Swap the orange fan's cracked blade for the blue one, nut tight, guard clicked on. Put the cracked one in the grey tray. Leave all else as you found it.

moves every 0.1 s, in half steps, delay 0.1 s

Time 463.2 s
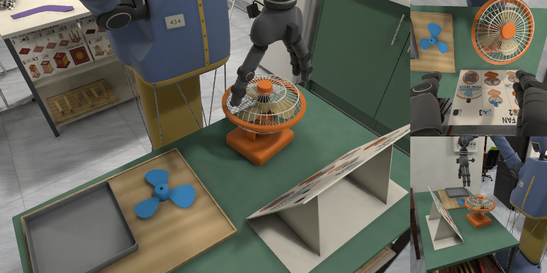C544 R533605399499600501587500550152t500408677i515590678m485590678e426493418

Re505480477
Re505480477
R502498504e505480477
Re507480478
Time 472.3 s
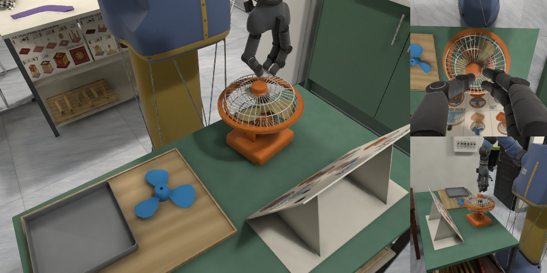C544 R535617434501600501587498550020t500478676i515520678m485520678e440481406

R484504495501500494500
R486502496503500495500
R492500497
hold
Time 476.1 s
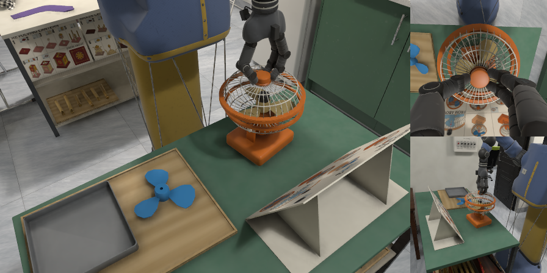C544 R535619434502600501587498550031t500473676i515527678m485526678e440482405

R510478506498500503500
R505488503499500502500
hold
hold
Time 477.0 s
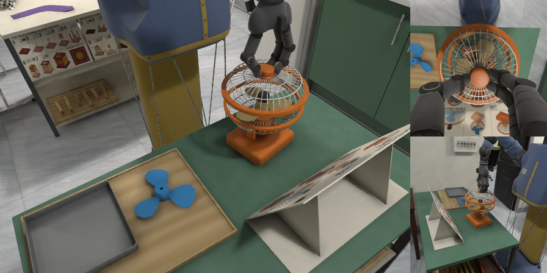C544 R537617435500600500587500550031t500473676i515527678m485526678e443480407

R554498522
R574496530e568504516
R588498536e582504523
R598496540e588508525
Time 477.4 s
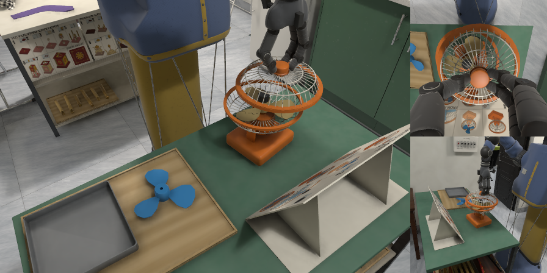C544 R551617440499600500587500550031t500473676i515527678m485526678e458481410

R600496539e589512527
R599498538e587516531
R599498538e586516533
R602498538e586518535
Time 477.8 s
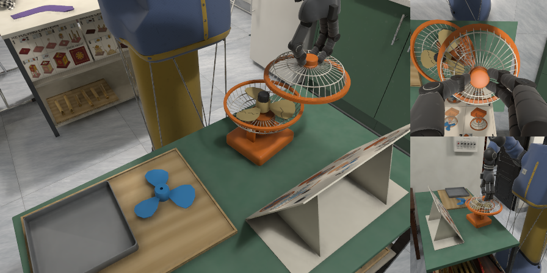C544 R573617447499600500587501550031t500473676i515527678m485526678e478483418

R597500537e583520538
R593510537e579526536
R581530532e576536529
R566554527e572548517
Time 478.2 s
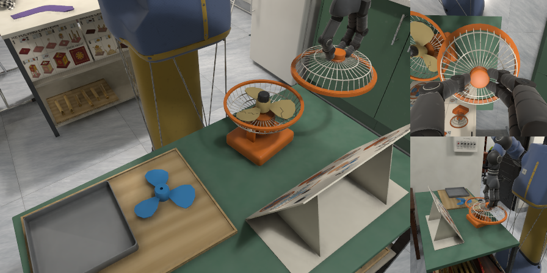C544 R593620454499600500587501550031t500473676i515527678m485526678e496488426

R542576517e557556500
R519590507e543560487
R503600502e534564479
R497604501e531568477
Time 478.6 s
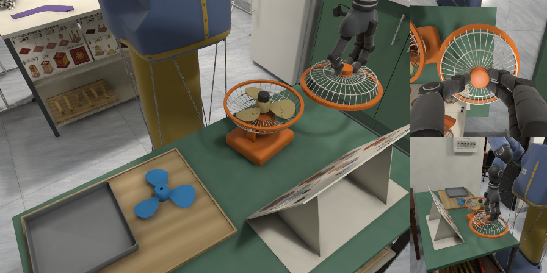C544 R599639456499600500587501550031t500473676i515527678m485526678e507500426

R496602502e530568479
R496598502e528566482
R496586502e526560485
R497570501e521552489
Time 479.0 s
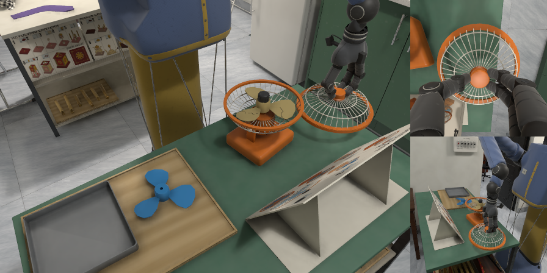C544 R599660456499600500587500550031t500473676i515527678m485526678e513514423

R499550502e514538492
R499534502
R499520502e505528489
R499512502e501530484
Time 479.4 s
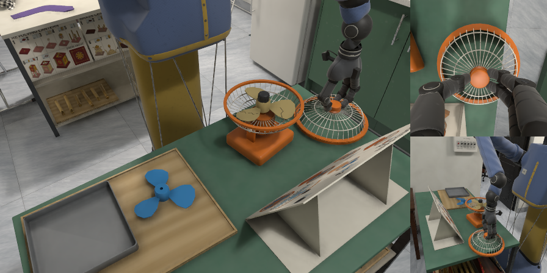C544 R599669456500600500587500550031t500473676i515527678m485526678e515519422

R499506502
hold
hold
Rt500525491i500479493m500479493
Rt500509497i500493498m500493498
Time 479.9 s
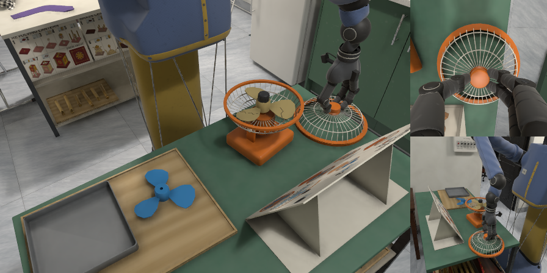C544 R599670456500600500587500550031t500473676i515527678m485526678e515522420

Rt500499500i500501500m500501500
R500494500t500498500i500502500m500502500
R499484502t500497500i500503500m500503500
R499470502t500497500i500504500m500504500
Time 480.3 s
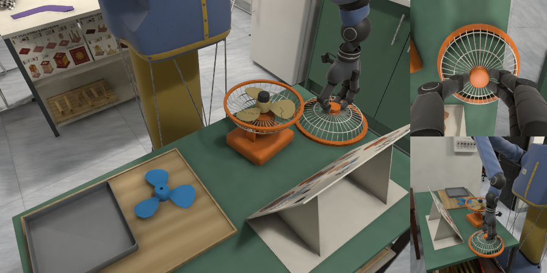C544 R599669456500600500587500550037t500470676i515529678m485529678e515522420

R499444502t500494500i500506500m500506500
R499422502500504500500e478454505
R498404503500510500500e472444506
R493398503500516500500m500502500e467446503
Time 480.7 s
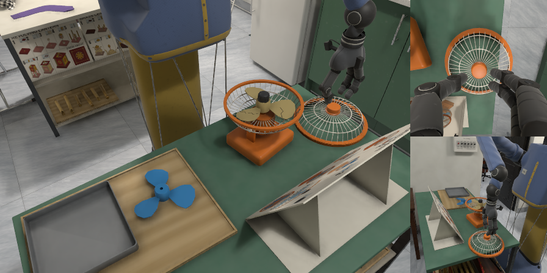C544 R599654456501600500588500547048t500464676i515535678m485534678e510512421

R483396497502520501500e457446497
R467402489502522501500t500499501e448448489
R443418481501524503500
R424438474501526503500
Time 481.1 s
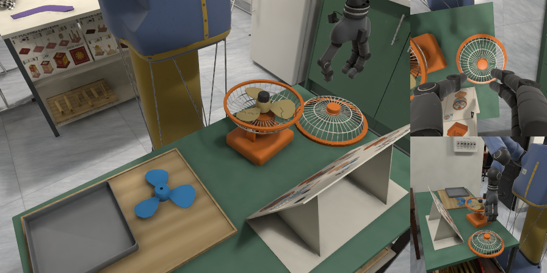C544 R594635455501600500594499534049t500463676i515535678m485535678e502502420

R410464470502526501500e418480453
R403482467500526500500e415488451
R400494468499528502500e416498450
R401498469501528503500e417502452
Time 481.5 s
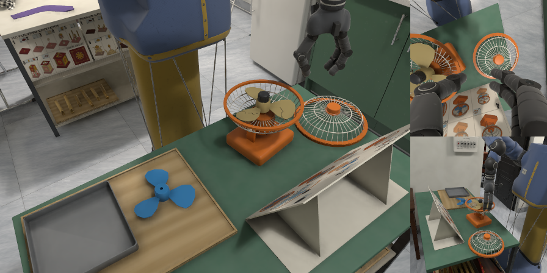C544 R572629447501600500599499512050t500463677i515535678m485535678e479496408

R401500469501526503500e413502455
R403500467501524503500e412502459
R406498469501522503500e414502465
R414498472501518503500e418502470
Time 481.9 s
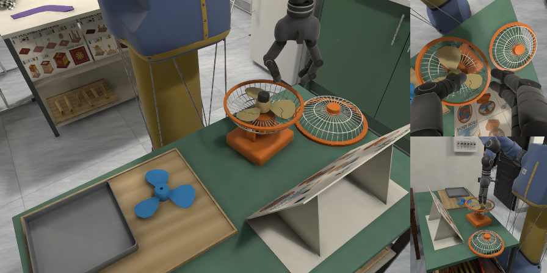C544 R550629440501600500600499494050t500463677i515535678m485535678e459496399

R428498476499514502500e431504475
R444498484499510502500e445504482
R463500491501506503500e462504488
R477500495501504503500e476504492
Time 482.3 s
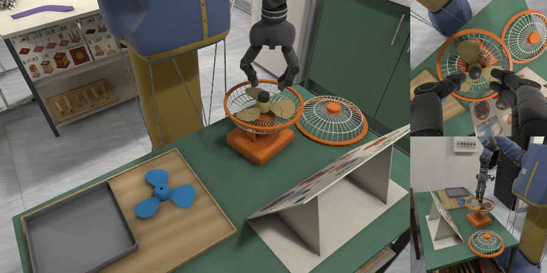C544 R537629435501600500599499486050t500463677i515535678m485535678e447496396

R489498498
hold
hold
hold
hold
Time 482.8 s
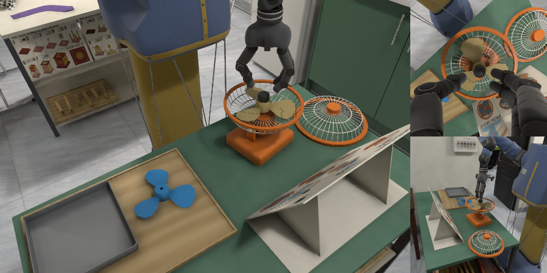C544 R536629435500600500599500485050t500463677i515535678m485535678e445496396

R501510503t500506500i500495500m500495500
R500522504
R500532504t500506500i500495500m500495500
R501536506t500504499
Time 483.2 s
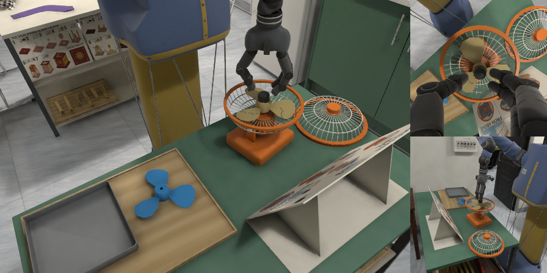C544 R536633435500600500599500485040t500468677i515531678m485531678e447499394

R502530504t500513496i500491498m500491498
R501520506t500501500i500499500m500499500e506512494
R501508503t500498500
Rt500494502m500503501
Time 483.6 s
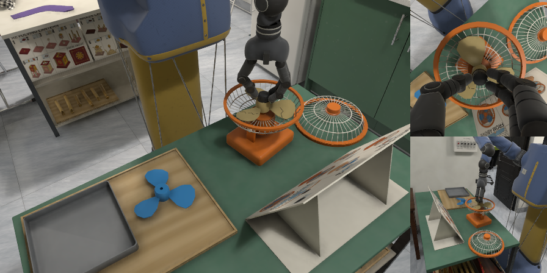C544 R536638435500600500599500485029t500475675i515526677m485527677e449502393

hold
R501498503
Rt500504500i500496500m500496500
Rt500505500i500495500m500495500
Rt500505500
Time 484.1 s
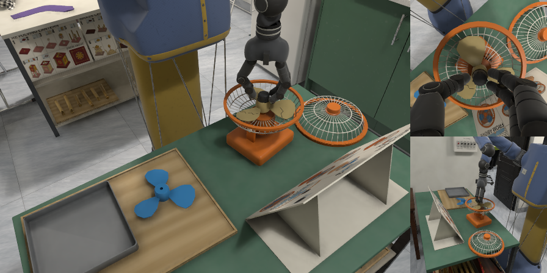C544 R536638435500600500599500485033t500472677i515527678m485527678e449502393

Rt500505500i500495500m500495500
Rt500505500i500495500m500495500
Rt500505500i500499500m500495500
Rt500506497i500495498m500495498
Rt500519491i500485494m500486494
Rt500530485i500476490m500476490
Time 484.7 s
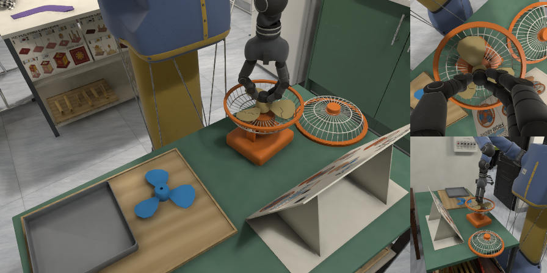C544 R536638435500600500599500485023t500477677i515523678m485522678e449502393

Rt500533483i500474489m500474489
R501496503500494500500i500474489
R501496503500460500500
R501496503498424499500e499488506
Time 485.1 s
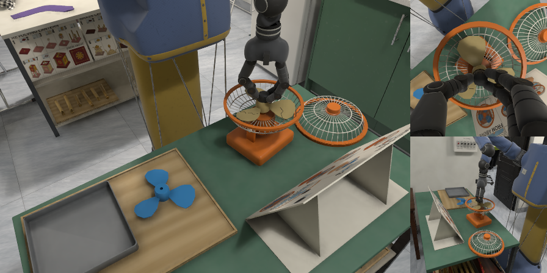C544 R536638435500600500600500497019t500479675i515521677m485521677e449502393

R501496503498406499500
R502496504500402500500e503484511
R502496504499402502500
R502496504497404501500e505484510
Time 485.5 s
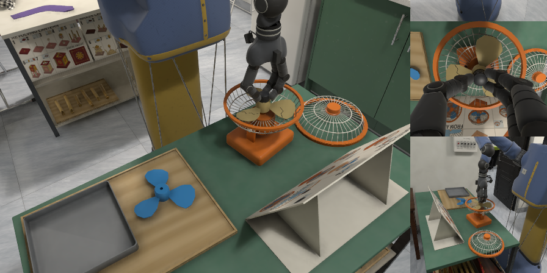C544 R536638434500600500578500563019t500479675i515521677m485521677e450497396

R502496504500404500500e501484510
R501496506500402500500
R501496506500402500500e503484511
R501496506498404499500
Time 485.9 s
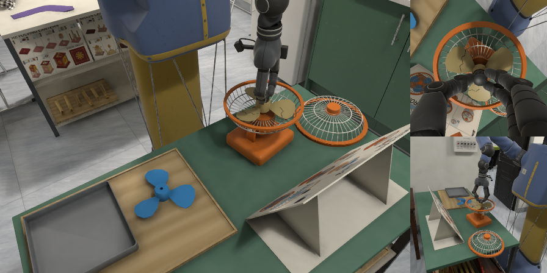C544 R536638434500600500525500597019t500479676i515521677m485521677e451495398

R501496506498404499500e506484513
R499496506499402502500
R499496506499402502500e506484513
R499496506500404500500
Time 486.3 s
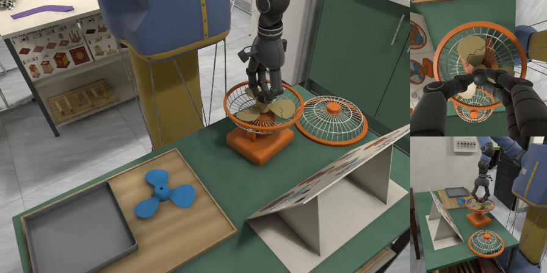C544 R537638434500600500447500585019t500479676i515521677m485521677e453489402

R499496506500404500500e505484515
R499496506498402499500
R497496505497402501500e508482517
R497496505499404502500
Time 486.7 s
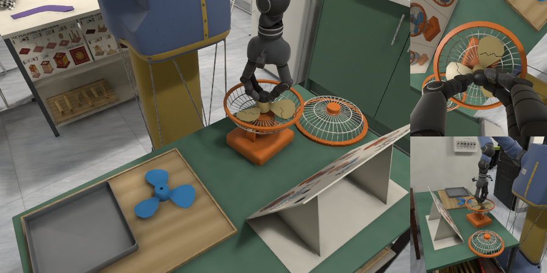C544 R537638435500600500404500528019t500479676i515521677m485520677e454485406

R497496505499404502500e507482516
R497496505500404500500
R498496503498404499500e505482518
R496496502498404499500
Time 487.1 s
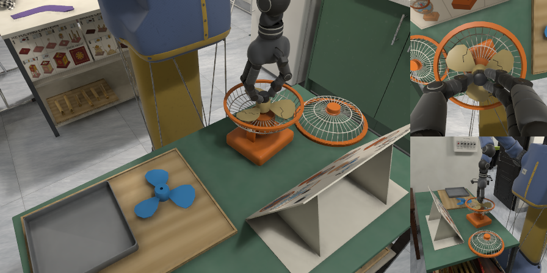C544 R537638435500600500409500458019t500479676i515521677m485520677e456481410

R496496502499402502500e507482519
R496496502499404502500
R498496503500404500500e507482519
R497496501500404500500
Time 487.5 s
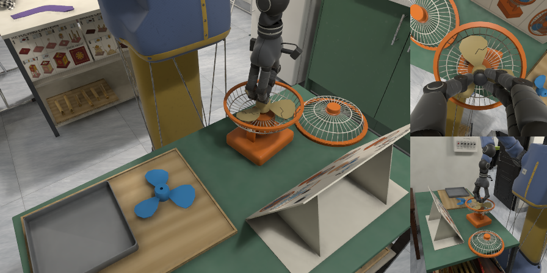C544 R537638436500600500452500412019t500479676i515521677m485520677e458478413

R497496501498402499500
R499496502498422499500e505488515
R499496502499460502500
hold
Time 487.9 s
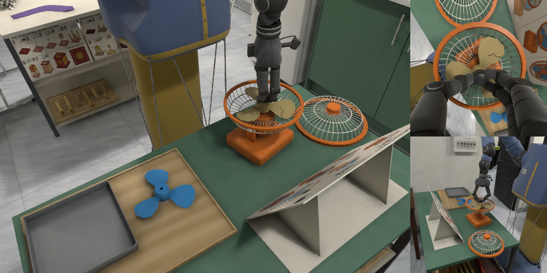C544 R536638436500600500512500401019t500479676i515521677m485520677e459474417

R500496500500500500500
hold
Rt500518492i500486495m500486495
Rt500502500i500499500m500499500e493514484
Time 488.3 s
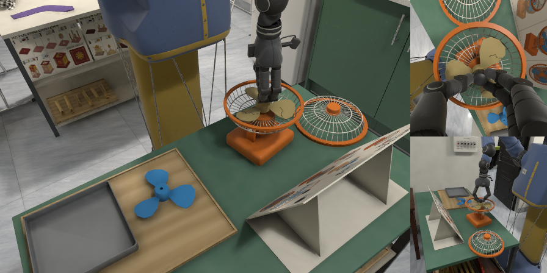C544 R536638436500600500514500401019t500479676i515521677m485520677e459474417

R502496501500506500500t500499500i500501500m500501500e490522475
R501498503500510500500t500498500i500503500m500503500e489524472
R501498503500528500500t500498499i500504500m500504500e482544453
R501498503500562500500t500496500i500505500m500505500e477558443
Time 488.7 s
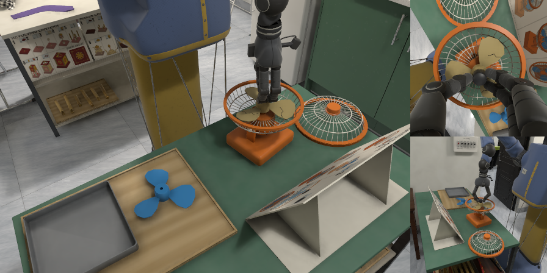C544 R536638435500600500508500400025t500476676i515523678m485523678e457477414

R502500501500586500500t500495500i500504500
R503498502500594500500m500503500
R504498505500596500500e497522482
R502498504500596500500
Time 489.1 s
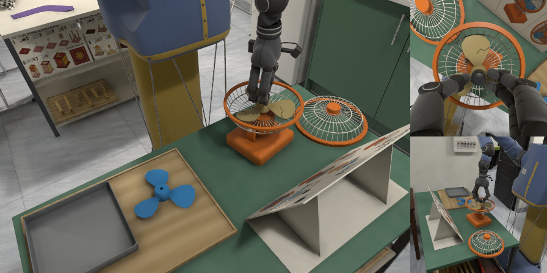C544 R537638435500600500448501415034t500471676i515528678m485527678e453486405

R501498503500596500500
R502498501500596500500e495522482
R500498500502596501500
R502498501502596501500e495520485
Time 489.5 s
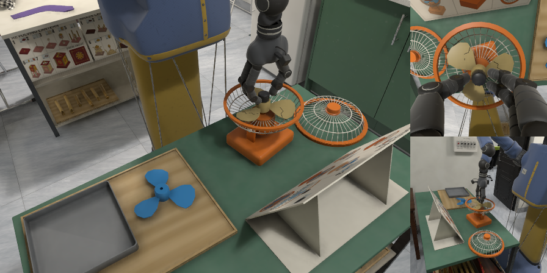C544 R537638435500600500405500470035t500470676i515528678m485528678e452490401

R501498503500596500500
R501498503500596500500
R499498502500594500500e495522485
R500498500500594500500
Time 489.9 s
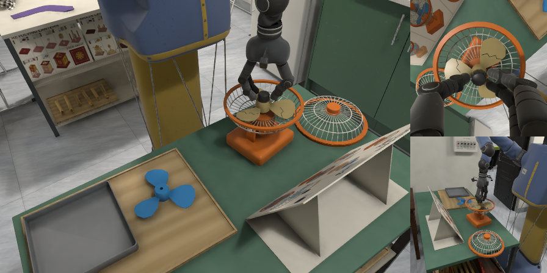C544 R537638435500600500409500541035t500470676i515528678m485528678e451495398

R501498503500596500500e497518486
R501498503502596501500
R501498503502596501500e494520487
R499500502500596500500
